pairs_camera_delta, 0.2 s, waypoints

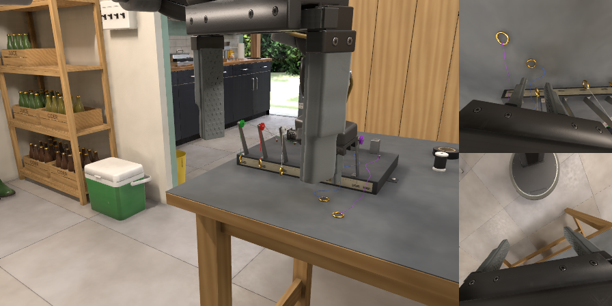R 19 -10 255, 2 95 30, -56 -24 79, 110. L 199 41 717, 17 85 51, -65 -29 70, 36. Base. Camera 1159, -2 -95 -30

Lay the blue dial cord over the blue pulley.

R: position x=+0 y=+0 z=+0 | L: position x=-6 y=+1 z=-8 rotation rx=-1.5 ry=-2.2 rz=-0.4 | base forward=+0 left=+0 turn_left=+0.0
